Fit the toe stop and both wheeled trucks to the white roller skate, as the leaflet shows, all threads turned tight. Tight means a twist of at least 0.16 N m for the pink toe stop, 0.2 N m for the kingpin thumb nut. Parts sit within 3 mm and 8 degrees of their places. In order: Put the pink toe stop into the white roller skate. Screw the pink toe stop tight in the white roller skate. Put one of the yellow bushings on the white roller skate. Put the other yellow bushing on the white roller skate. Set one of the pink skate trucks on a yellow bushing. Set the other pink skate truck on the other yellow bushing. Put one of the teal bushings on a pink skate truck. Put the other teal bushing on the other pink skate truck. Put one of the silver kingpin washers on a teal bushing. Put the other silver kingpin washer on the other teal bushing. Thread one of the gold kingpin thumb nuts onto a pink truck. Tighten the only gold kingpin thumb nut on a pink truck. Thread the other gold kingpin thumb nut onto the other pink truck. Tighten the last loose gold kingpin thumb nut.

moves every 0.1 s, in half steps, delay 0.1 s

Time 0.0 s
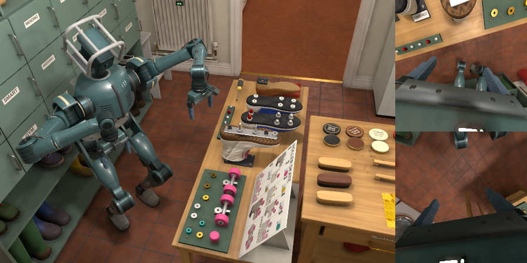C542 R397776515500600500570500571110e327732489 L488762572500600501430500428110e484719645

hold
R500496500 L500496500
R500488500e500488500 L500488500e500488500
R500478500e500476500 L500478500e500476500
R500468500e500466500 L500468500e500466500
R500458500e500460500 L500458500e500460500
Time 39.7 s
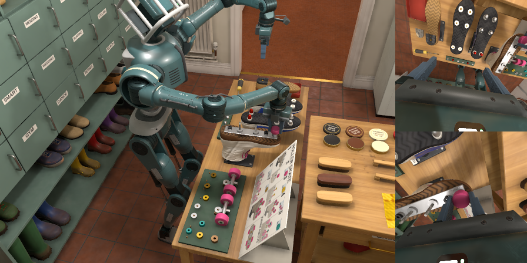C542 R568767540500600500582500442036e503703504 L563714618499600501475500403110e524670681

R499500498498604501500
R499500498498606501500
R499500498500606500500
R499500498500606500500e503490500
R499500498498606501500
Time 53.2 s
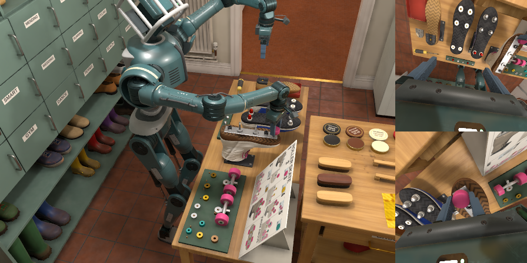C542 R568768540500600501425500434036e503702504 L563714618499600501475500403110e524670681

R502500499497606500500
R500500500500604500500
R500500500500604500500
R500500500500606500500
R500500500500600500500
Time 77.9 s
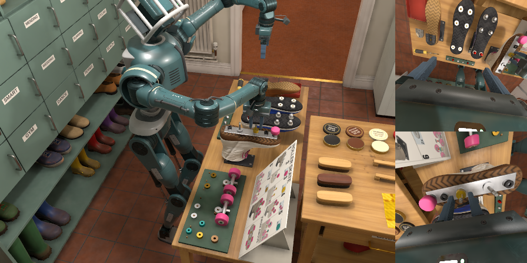C542 R547759545500600500404500527032e495696491 L563714618499600501475500403110e524670681

R453482426501516502510
R445502411501520502500
R444512412498524501500
R446520416498524501500
R446526416500524500500
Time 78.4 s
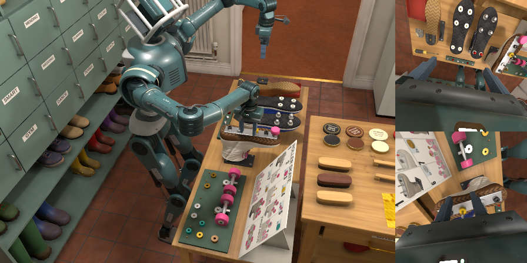C542 R534759525500600500410500544042e477696473 L563714618499600501475500403110e524671681

R446528416500524500500
R444530417500524503500e424508461
R447534417498522501500e423506466
R448534419500522500500
R447536420500524500500
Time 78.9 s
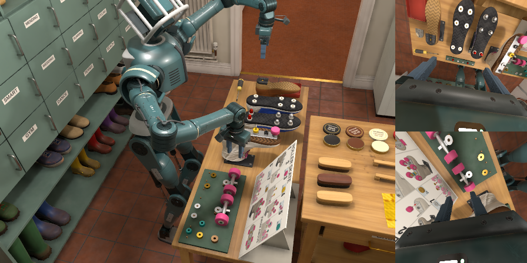C542 R519767501500600500422500563042e455699461 L563714618499600501475500403110e524671681

R447538417500524500500
R448538419500524500500
R448542419498524501500
R449544421498524501500
R451544422500524500500
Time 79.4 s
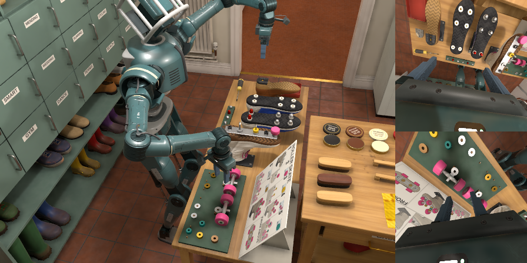C542 R503779477500600500441500581042e434703458 L563714618499600501475500403110e524671681

R449544421500524500500
R451546422500522500500
R452548424500522500500
R451550427500524500500
R457548435498520501500
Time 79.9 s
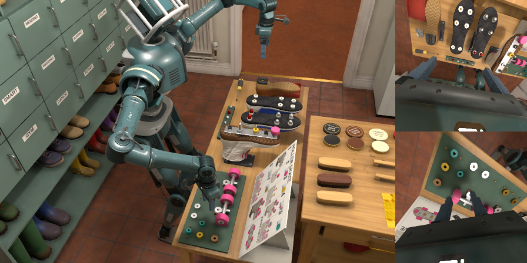C542 R490791457500600501458499591042e422705459 L563714618499600501475500403110e524671681

R465544446498516501500
R475536461
R483528473
R490518485
R495512493
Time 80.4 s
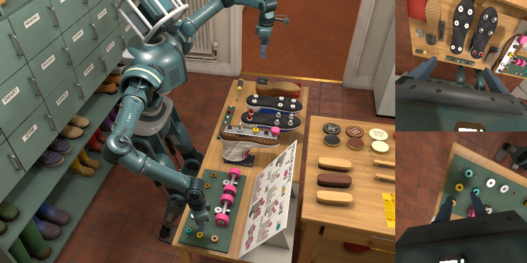C542 R483801446499600500467500594042e422706459 L563714618499600501475500403110e524671681

hold
hold
hold
R500508500
R500520500
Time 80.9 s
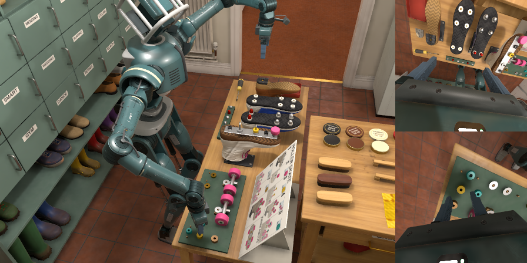C542 R482804445499600500467500594042e423706459 L563714618499600501475500403110e524671681

R500532500
R501538502e525504497
R501542502
R502540499
R497532500
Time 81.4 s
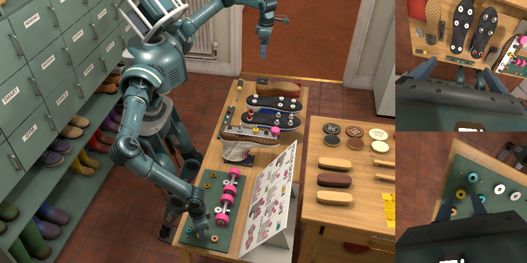C542 R483813445499600500467500594042e429708459 L563714618499600501475500403110e524670681

R500522500
R501516502500500497500
R500510500
hold
hold
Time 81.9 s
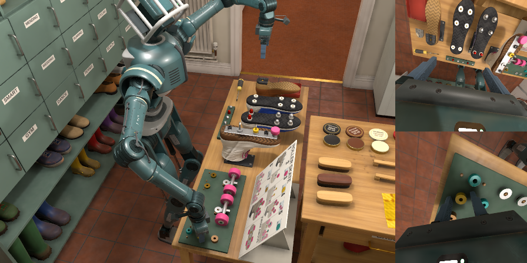C542 R483817445501600500467500594042e431710459 L563714618499600501475500403110e524670681

R500500500500500500460
R500500500500500500460
R500500500500500500460
R500500500500500500467
hold
hold
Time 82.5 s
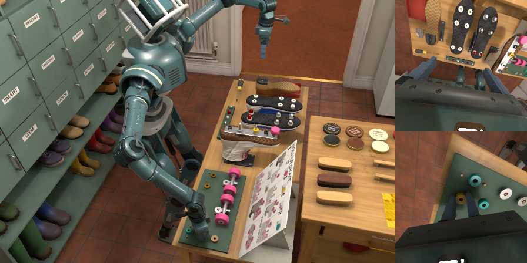C542 R483817445501600500467500594022e431710459 L563714618499600501475500403110e524670681

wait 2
R500484503
R502466506498500501500
R512452524498494501500
R521444544501488502500
R529438563501480502500
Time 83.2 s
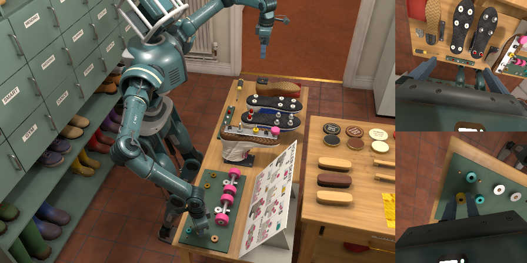C542 R484809449500600499464501593022e427707459 L563714618499600501475501403110e524670681

R533436572500474500500
R536436580500472500500
R536440580500472500500
R537442581501472502500
R538442583503472500500e537490496
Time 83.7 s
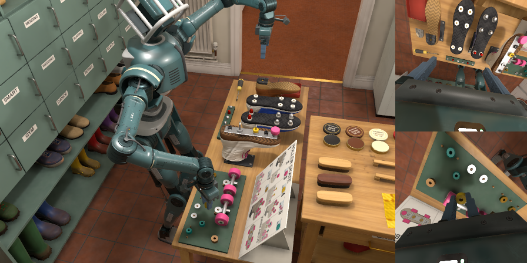C542 R494792470500600499442501581022e428705458 L563714618499600501475501403110e524670681

R540444585502472499500
R540446585500472500500
R538448586501472502500
R539448587500472500500
R539452587500472500500e576482510 Le498500501
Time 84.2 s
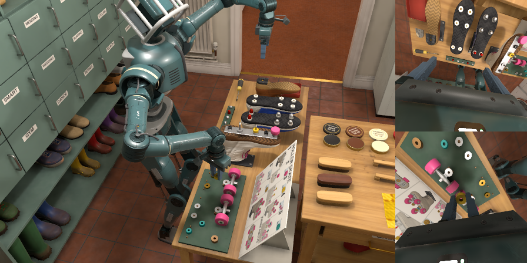C542 R506775496500600499420500561022e443702459 L563714618499600501475501403110e524670681

R539454587501472502500e580476517
R540454589503472500500
R543456589502472499500
R544460591500472500500
R543462592500472500500
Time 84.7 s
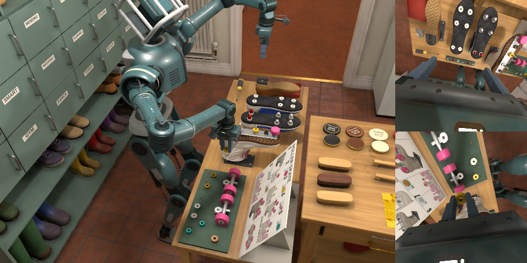C542 R517763521499600499407500537022e467696467 L563714618499600501475501403110e524671680

R541466593502472499500
R541472593502474499500e581482560
R540482585500476500500e571482560
R536490575500480500500
R526502558502490499500
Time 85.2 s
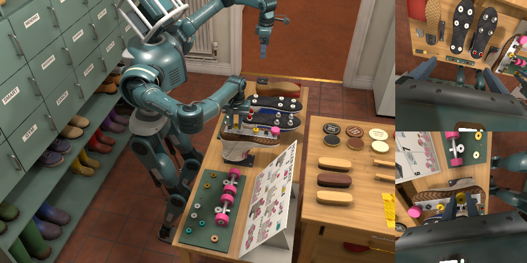C542 R528756545499600499401499514022e488692483 L563714618499600501475501403110e524671680

R519508541
R510512522
R503510508500500500500
R500506500
R500502500
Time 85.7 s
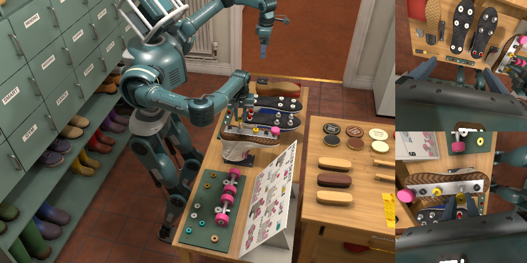C542 R531758551500600500401500513022e492694487 L563714618499600501475501403110e524671680

hold
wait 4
R500502500
R499504498
R499508498
R500510500
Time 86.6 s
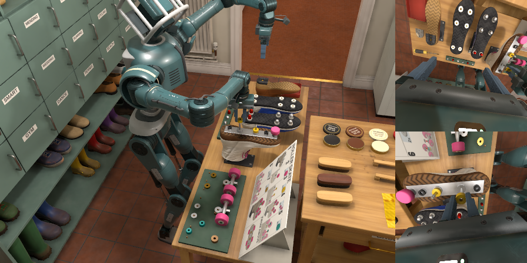C542 R530760550500600500401500513022e492694487 L563714618499600501475500403110e524671680

R500510500
R500510500
R500512500
R500512500
R500510500
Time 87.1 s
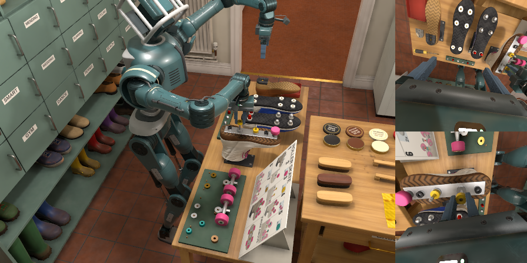C542 R531763550500600500401500513022e493696487 L563714618499600501475500403110e524671680

R500510500
R500512500
R500500500
hold
hold
